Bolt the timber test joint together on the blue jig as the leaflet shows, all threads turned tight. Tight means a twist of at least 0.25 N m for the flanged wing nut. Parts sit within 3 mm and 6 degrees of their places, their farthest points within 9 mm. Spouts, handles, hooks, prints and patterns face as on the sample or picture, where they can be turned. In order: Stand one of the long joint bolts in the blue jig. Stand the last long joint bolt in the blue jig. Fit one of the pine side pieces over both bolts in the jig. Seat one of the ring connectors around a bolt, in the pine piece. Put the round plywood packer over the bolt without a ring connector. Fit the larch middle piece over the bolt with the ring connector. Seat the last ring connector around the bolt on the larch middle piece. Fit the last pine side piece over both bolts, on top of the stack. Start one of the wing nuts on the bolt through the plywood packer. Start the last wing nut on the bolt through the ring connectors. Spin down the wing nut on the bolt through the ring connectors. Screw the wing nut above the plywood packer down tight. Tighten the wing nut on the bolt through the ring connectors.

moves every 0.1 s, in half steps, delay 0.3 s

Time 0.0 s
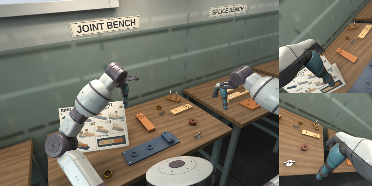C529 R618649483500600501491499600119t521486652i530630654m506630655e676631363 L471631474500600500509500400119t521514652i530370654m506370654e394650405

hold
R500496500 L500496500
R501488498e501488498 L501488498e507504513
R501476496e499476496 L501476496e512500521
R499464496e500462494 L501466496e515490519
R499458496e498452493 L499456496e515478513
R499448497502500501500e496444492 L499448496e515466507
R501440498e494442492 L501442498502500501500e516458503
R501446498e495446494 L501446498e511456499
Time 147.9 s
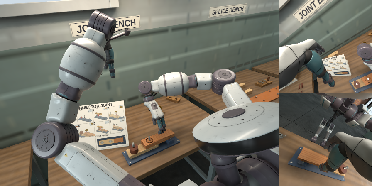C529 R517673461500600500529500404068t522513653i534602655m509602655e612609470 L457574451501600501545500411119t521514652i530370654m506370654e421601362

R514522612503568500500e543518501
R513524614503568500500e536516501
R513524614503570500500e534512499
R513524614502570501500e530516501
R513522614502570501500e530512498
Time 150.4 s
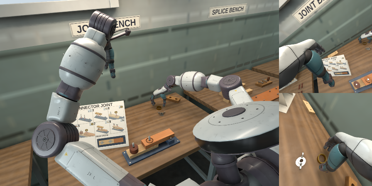C529 R528697563500600500408500540067t522514653i534602655m509602655e625620472 L457574451501600501545500411119t521514652i530370654m506370654e421601362

R501520498t500506499i499497499m500497499
Rt500501500i500499500m500499500
Ri500499500
Rt499500500
Rt500501500
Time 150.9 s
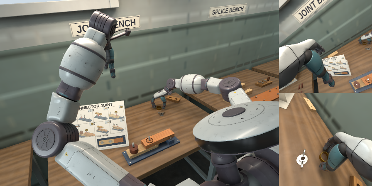C529 R529704562500600500408500540057t522518653i534596655m509596655e626624473 L457574451501600500545500411119t521514652i530370654m506370654e421601362

R499502502
R499504502
R499508502
R500510500
R500512500
R500500500
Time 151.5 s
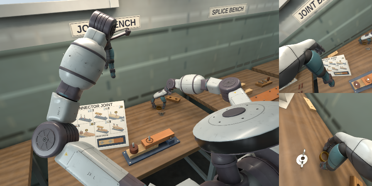C529 R529704563500600500408500540054t521520653i534595655m509595655e625624473 L457574451501600501545500411119t521514652i530370654m506370654e421601362

hold
hold
hold
hold
hold
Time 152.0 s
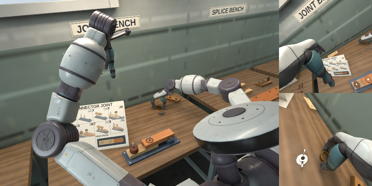C529 R528705563500600500408500540054t521520653i534595655m509595655e626625473 L457574451501600501545500411119t521514652i530370654m506370654e421601362

R500498500i500499500m500499500
R500496500t500504500i500496500m500495500
Rt500505500i500495500
R500498500i500495500m500495500
Rt500504500i500495500m500495500
Rt500504500i500495500m500495500
Ri500495500m500495500
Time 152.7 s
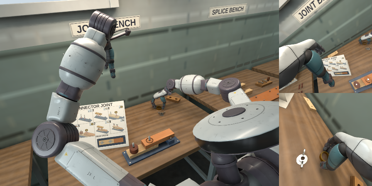C529 R528704563500600500408500540047t522523653i534592655m509591655e625625473 L457574451501600501545500411119t521514652i530370654m506370654e421601362

Rt500499500i500495500m500499500
Rt500502500i500499500m500498500
Rt500508498i499498499m499496498
Rt501514498i499496499m499494498
Rt501511498i499497499m500496498
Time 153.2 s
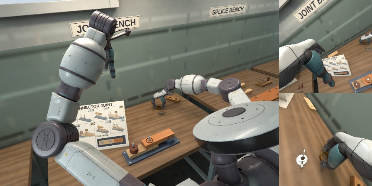C529 R528704563500600500408500540039t522526653i534585655m509586655e625625473 L457574451501600501545500411119t521514652i530370654m506370654e421601362

Ri500495499m500495498
Rt500510498
hold
R500496500t500511498m500494499
R500478497
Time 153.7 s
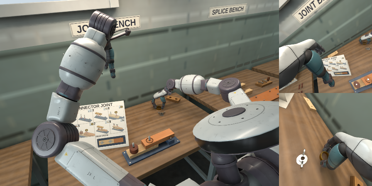C529 R528704563500600500408500540037t522528653i533585654m509586654e625625473 L457574451501600501545500411119t521514652i530370654m506370654e421601362

R497456487
R490442458t500512498i499494499
R482440426m500493498
R477450404t501513498
R477462396t501514497i499494498e548448479
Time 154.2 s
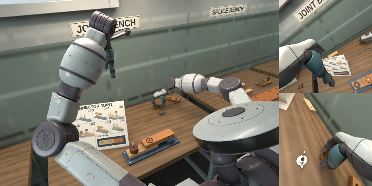C529 R528700562500600500408500540037t522528653i534585654m509586655e627623472 L457574452501600500545500411119t521514652i530370654m506370654e421601362

R476472393e544468484
R475472395e541482487
R475472395e536484488
R473472393e529488490
R475474392e526490490
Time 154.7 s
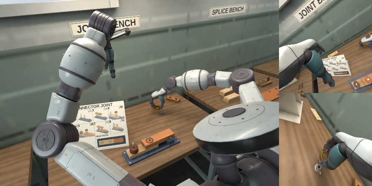C529 R523689539500600501408500540036t521528653i534585654m509586655e638609468 L457574451501600501545500411119t521514652i530370654m506370654e421601362

R475472392e519482490
R473472393e515494494
R473472393498500499500e509492495
R475474395e501480493
R473472393e497480495
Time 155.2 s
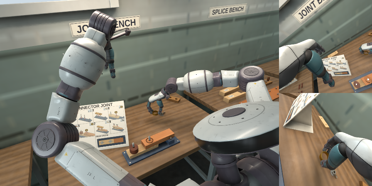C529 R516682511500600501408500540036t521528653i534585654m509586655e646605465 L457574451501600500545500411119t521514652i530370654m506370654e421601362

R475474392e496492499
R476474393e490490500
R476474393e483476496
R473474393500500500500e474466494
R472482392e468472498
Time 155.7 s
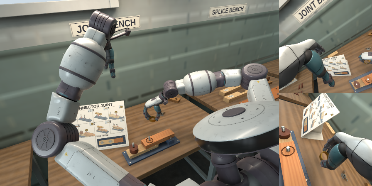C529 R510675483500600500408500540036t521528653i534585654m509586655e646601463 L457574451501600501545500411119t521514652i530370654m506370654e421601362

R474498396e466506511
R482536424e469530519
R491572457e475542521
R497578485e483540517
R499560494e490532512
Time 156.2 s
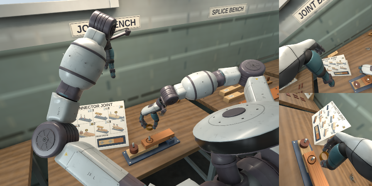C529 R503670456500600501409500540036t521528653i534585654m509586655e640597463 L457574451501600501545500411119t521514652i530370654m506370654e421601362

R500530497m499492497e498514506
R500510497
hold
hold
R503504500
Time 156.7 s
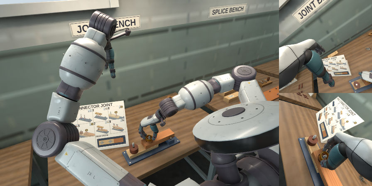C529 R502685450500600500408500540036t521528653i534585654m509586655e635605467 L457574452501600500545500411119t521514652i530370654m506370654e421601362

R506506499
R504506498
hold
hold
hold
